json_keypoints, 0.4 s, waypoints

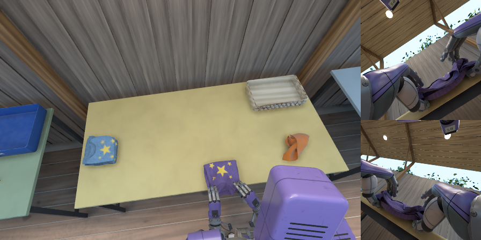R 336 -50 803, 80 52 -31, 26 17 95, 51, tips 16 20 124, 21 103 125, 4 69 125, -12 68 121. L 335 75 799, 95 -5 -31, -31 1 -95, 36, tips 15 -20 124, 21 -72 126, 4 -68 125, -13 -69 122. Base. Camera 169 216 1943, 49 -1 -87, -11 -99 -6
{"right": {"points": [240.1, -112.8, 839.8, 326.3, -56.1, 768.9, 344.8, -44.2, 836.7], "thumb": [15.5, 19.8, 124.2], "index": [21.2, 103.5, 125.0], "middle": [4.0, 68.9, 125.1], "ring": [-12.0, 67.8, 121.3]}, "left": {"points": [221.1, 80.8, 836.8, 326.3, 74.9, 773.0, 343.6, 74.1, 825.8], "thumb": [15.2, -19.7, 124.5], "index": [20.7, -72.3, 125.7], "middle": [4.2, -68.5, 125.3], "ring": [-12.6, -69.2, 121.7]}, "base": [0.0, 0.0, 0.000]}

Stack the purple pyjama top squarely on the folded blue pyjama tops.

{"right": {"points": [238.7, -113.9, 842.6, 325.9, -56.7, 775.3, 342.4, -45.9, 836.1], "thumb": [15.4, 24.3, 124.2], "index": [21.5, 104.1, 124.2], "middle": [4.1, 60.8, 125.2], "ring": [-12.0, 61.3, 121.3]}, "left": {"points": [219.3, 80.2, 840.2, 326.8, 74.3, 783.5, 339.5, 73.7, 822.1], "thumb": [15.3, -27.5, 124.5], "index": [20.7, -62.8, 125.7], "middle": [4.2, -60.4, 125.3], "ring": [-12.6, -61.1, 121.7]}}
